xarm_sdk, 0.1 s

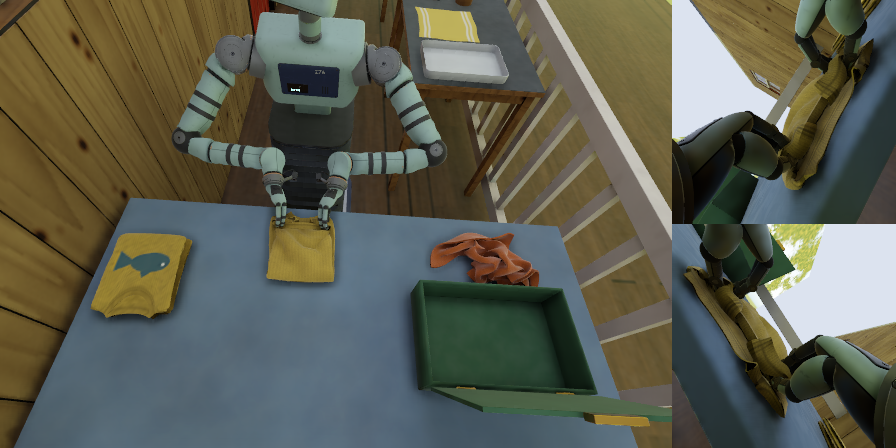R 530 -57 819, 62 1 -79, 74 31 59, 0, tips 14 37 102, 18 50 105, 3 50 105. L 528 83 819, 62 1 -79, -75 30 -59, 1, tips 13 -35 103, 18 -49 104, 4 -48 104. Base. Camera 1074 99 1697, -53 2 -85, -5 100 5
right.set_servo_cartesian([529.6, -57.4, 818.7, 143.1, 10.8, 104.7])
right.set_gripper_position(4)
right.move_thumb(14.1, 36.8, 102.2)
right.move_index(17.7, 50.0, 105.0)
right.move_middle(3.4, 49.7, 104.9)
left.set_servo_cartesian([528.3, 83.2, 819.2, -143.3, 11.2, -103.7])
left.set_gripper_position(11)
left.move_thumb(13.5, -34.9, 102.6)
left.move_index(17.7, -48.9, 104.5)
left.move_middle(3.6, -48.2, 104.3)
base.move(0.0, 0.0, 0.0)

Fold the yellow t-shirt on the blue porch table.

right.set_servo_cartesian([530.4, -57.4, 816.1, 143.6, 11.0, 105.3])
right.set_gripper_position(0)
right.move_thumb(15.0, 47.8, 97.0)
right.move_index(17.2, 39.1, 100.8)
right.move_middle(3.9, 45.3, 103.0)
left.set_servo_cartesian([528.7, 83.8, 817.8, -143.4, 11.2, -103.7])
left.set_gripper_position(0)
left.move_thumb(14.5, -47.5, 97.3)
left.move_index(17.1, -38.8, 100.4)
left.move_middle(3.8, -43.2, 102.1)
base.move(0.2, 0.0, 0.0)
